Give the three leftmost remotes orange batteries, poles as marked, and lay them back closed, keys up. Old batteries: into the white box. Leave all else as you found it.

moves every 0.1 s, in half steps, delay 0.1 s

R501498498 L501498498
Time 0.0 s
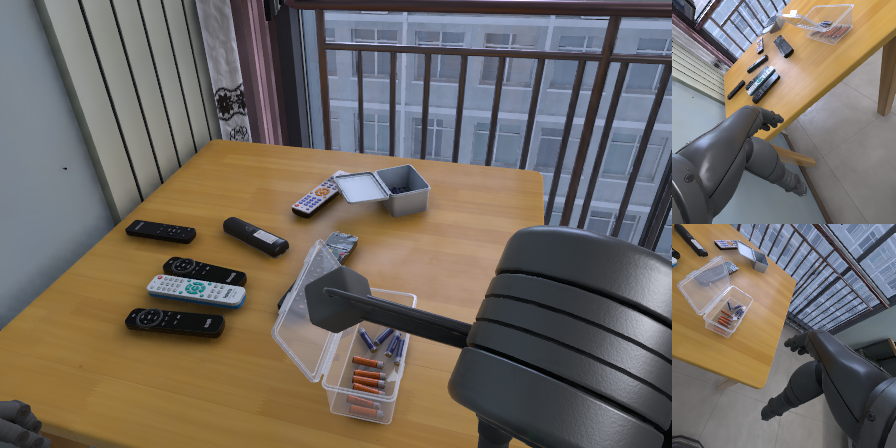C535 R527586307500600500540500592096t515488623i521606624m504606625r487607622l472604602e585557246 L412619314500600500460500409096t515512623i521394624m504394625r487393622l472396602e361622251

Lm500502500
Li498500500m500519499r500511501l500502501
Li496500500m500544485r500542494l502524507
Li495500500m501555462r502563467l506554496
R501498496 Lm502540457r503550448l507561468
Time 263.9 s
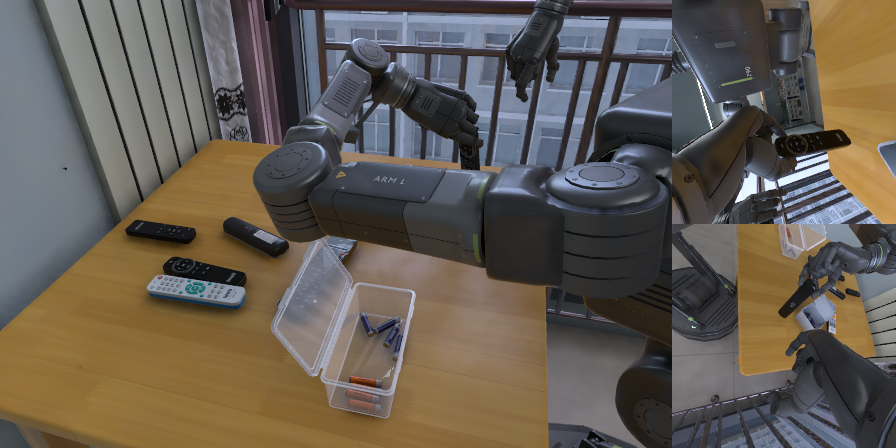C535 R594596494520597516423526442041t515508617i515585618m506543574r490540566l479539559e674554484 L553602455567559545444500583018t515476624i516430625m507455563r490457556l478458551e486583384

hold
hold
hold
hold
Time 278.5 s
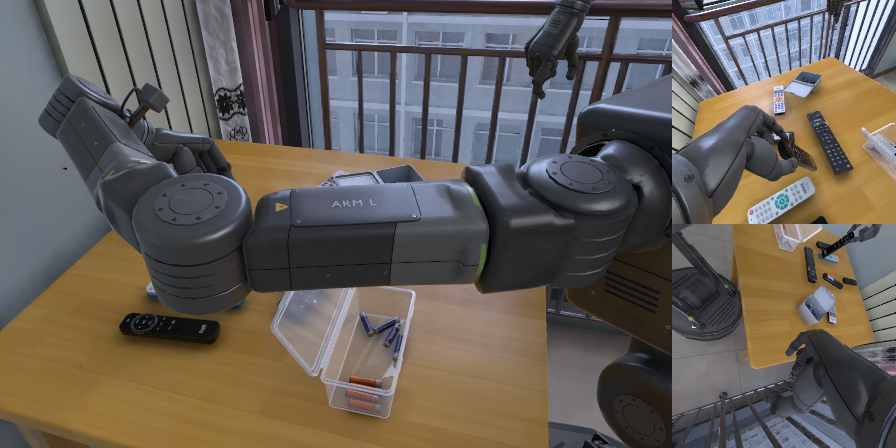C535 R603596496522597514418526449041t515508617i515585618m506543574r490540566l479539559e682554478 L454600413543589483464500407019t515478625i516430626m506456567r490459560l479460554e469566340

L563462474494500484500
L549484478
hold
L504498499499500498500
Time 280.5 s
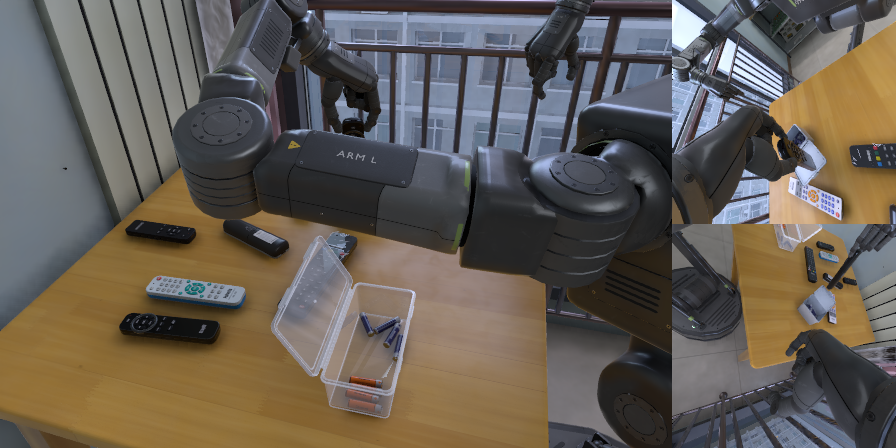C535 R603596496522597514418526449041t515508617i515585618m506543574r490540566l479539559e682554478 L506590448501597522400500502019t515477624i515431626m506455563r490457556l478458551e471561368

L582508527538560490500
L585510523537560485500e514532545
L586512519536558481500e516534546
L588512518533558478500e522540549
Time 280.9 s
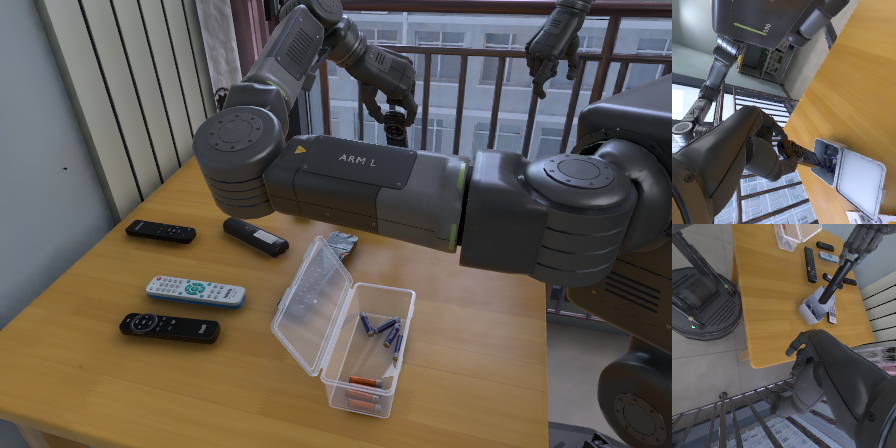C535 R604596496522597514418526449041t515508617i515585618m506543574r490540566l479539559e682554478 L523591455521588543410500543019t515477624i515431626m506455563r490457556l478458551e473568377

L588514518532560475500e531548562
L586514519529560471500e539548569
L588516520525560468500
L582514520521554468500
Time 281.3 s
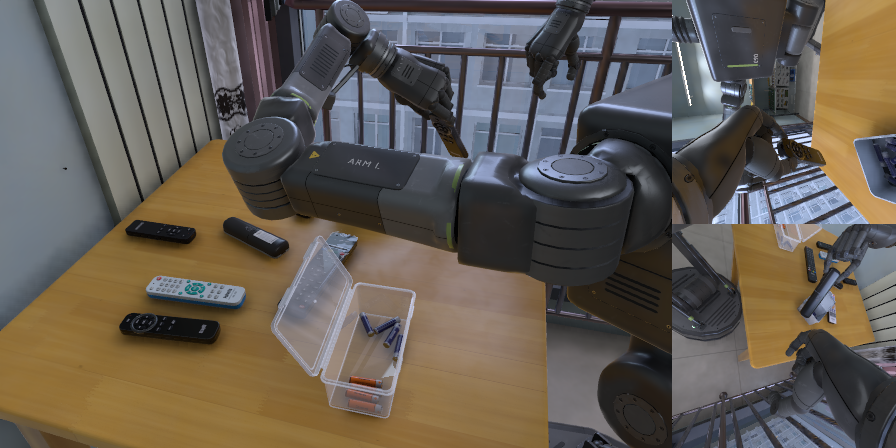C535 R604596496522597514418526449041t515508617i515585618m506543574r490540566l479539559e682554478 L545594460558568544439501580019t515477624i515431626m506455563r490457556l478458551e482579393

L555508511514536479500
hold
hold
hold
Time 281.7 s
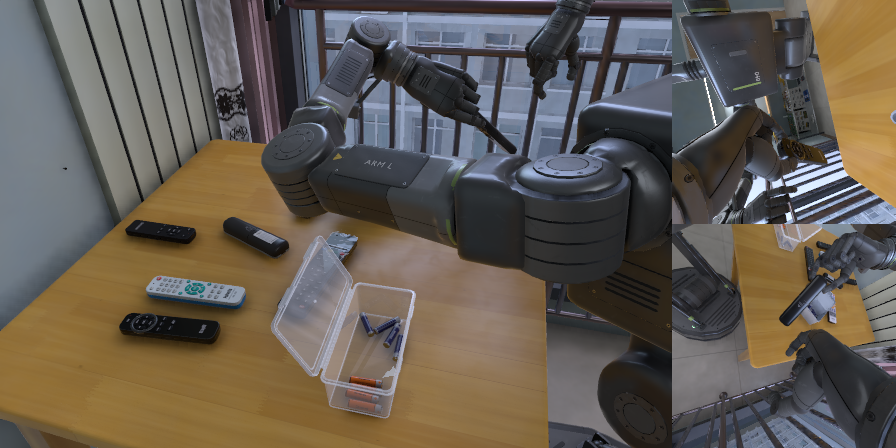C535 R604596496522597514418526449041t515508617i515585618m506543574r490540566l479539559e682554478 L555595462575557534458500591019t515477624i515431626m506455563r490457556l478458551e487583399

hold
L500498500
B500500501
B497501510
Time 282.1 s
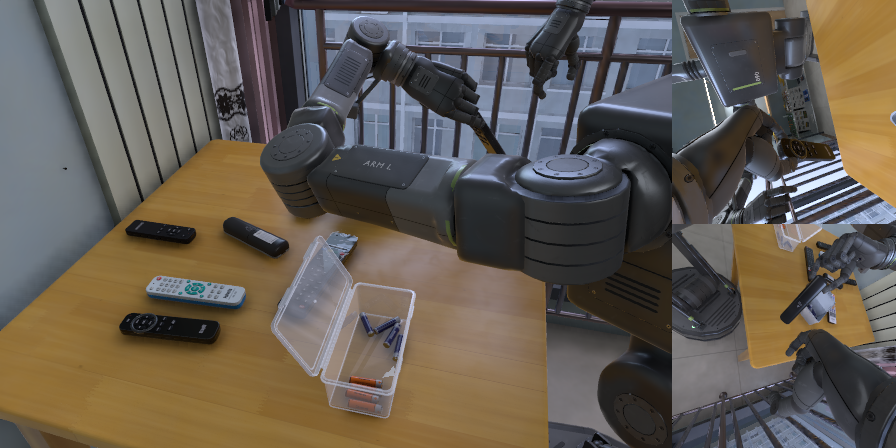C535 R604596496522597514418526449041t515508617i515585618m506543574r490540566l479539559e682554478 L555595462574557535457500591019t515477624i515431626m506455563r490457556l478458551e487583399

B491504527
B484506545
B480508558
B479509562
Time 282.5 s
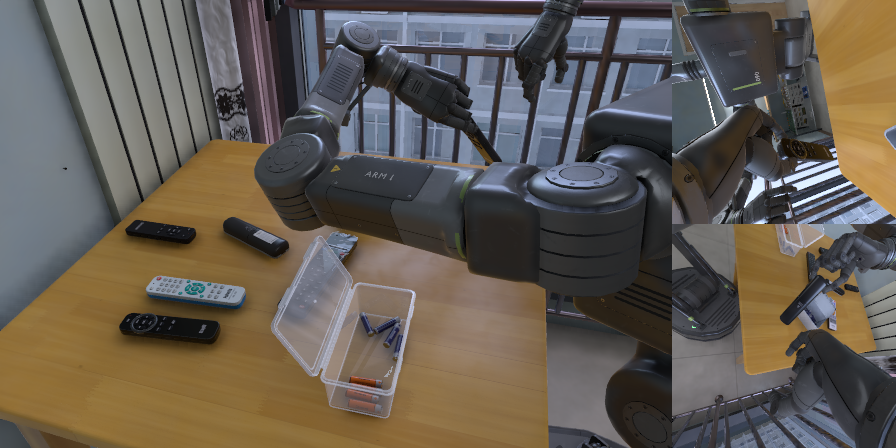C535 R592597491521597515423526442041t515508617i515585618m506543574r490540566l479539559e670554480 L547596452571557541449500586019t515477624i515431626m506455563r490457556l478458551e485583379

Lt500482496 B480508560
B482507551
B487505537
B494502518
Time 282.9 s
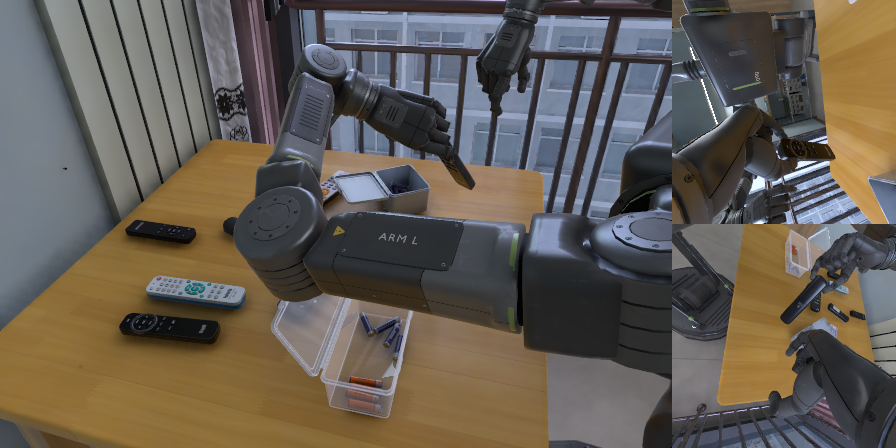C535 R574596478518597519433526430041t515508617i515585618m506543574r490540566l479539559e653554481 L535595432563557553436500577019t515477625i515432626m506455563r490457556l478458551e486583353

hold
hold
hold
hold
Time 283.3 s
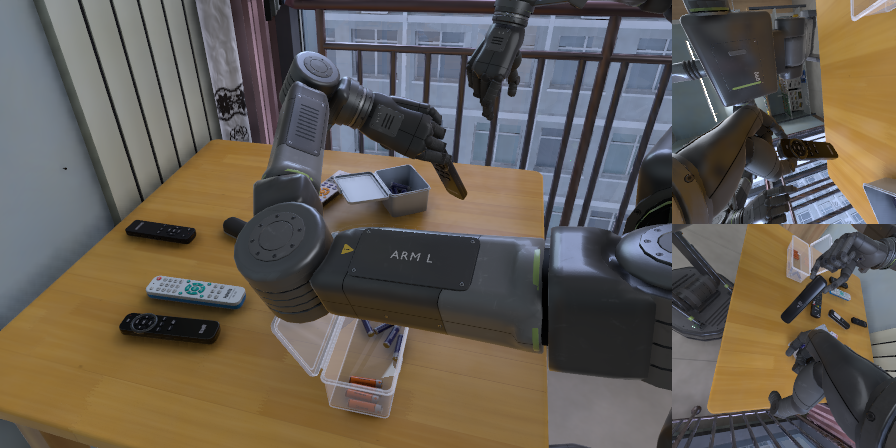C535 R572597477518597519435526429041t515508617i515585618m506543574r490540566l479539559e652554481 L534596431562557554435500576019t515477625i515432626m506455563r490457556l478458551e486583352

hold
hold
hold
hold
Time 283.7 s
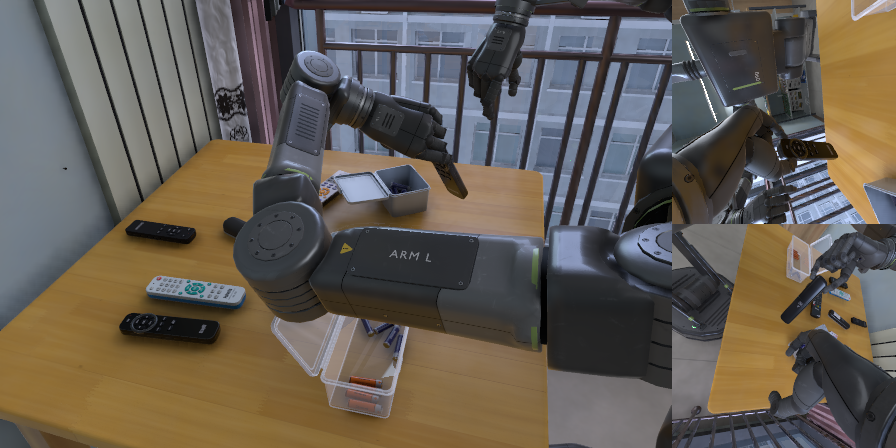C535 R572596476517597519435526429041t515508617i515585618m506543574r490540566l479539559e653554481 L534595431562557554434500576019t515477625i515432626m506455563r490457556l478458551e486583352

Le498492499
Le493474494
Le492456492
Le492448492
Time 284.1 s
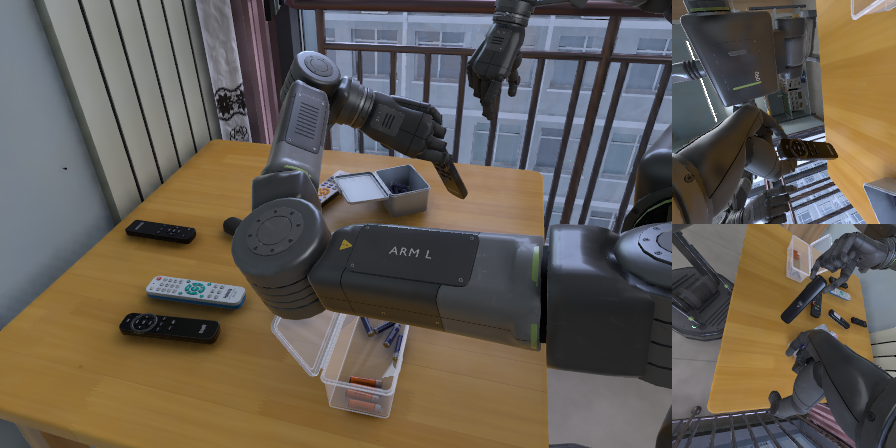C535 R572596477518597519434526429041t515508617i515585618m506543574r490540566l479539559e653555481 L534595431562557554435500576019t515477625i515432626m506455563r490457556l478458551e486581351

Le495446496
Le497446495
Le500446500
Le502450501
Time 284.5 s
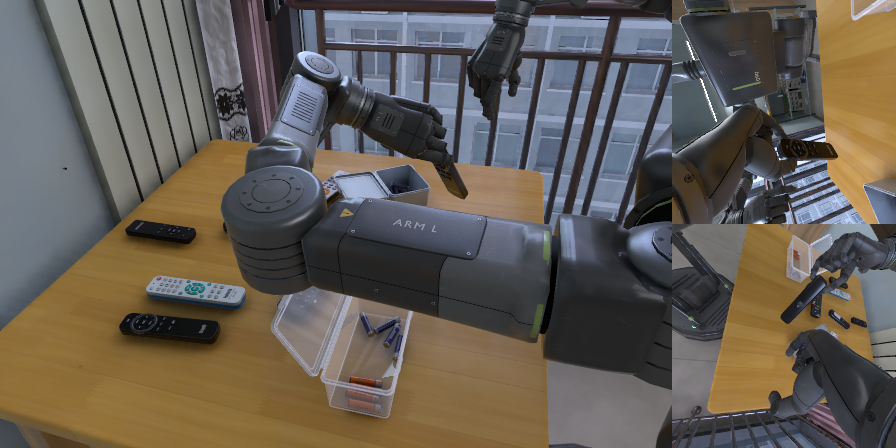C535 R572596477517597519435526429041t515508617i515585618m506543574r490540566l479539559e653554481 L534595431562557554435500576019t515477625i515432626m506455563r490457556l478458551e484570350

hold
hold
hold
hold
